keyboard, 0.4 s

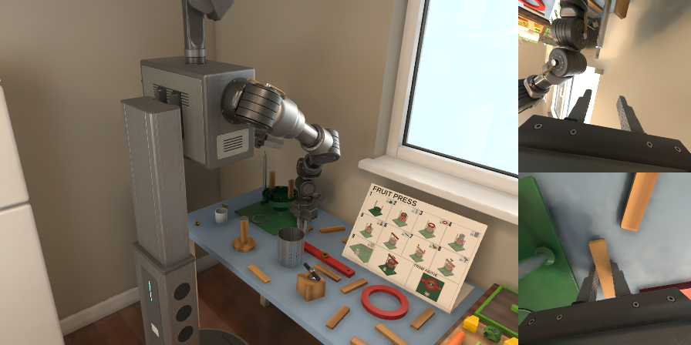R 194 893 1462, 0 100 0, 67 -1 -75, 25. L 93 561 1605, 95 21 -22, 22 0 98, 46. Base. Camera 1667, 0 40 92, 100 -1 0

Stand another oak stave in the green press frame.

R> r1 s1 x25
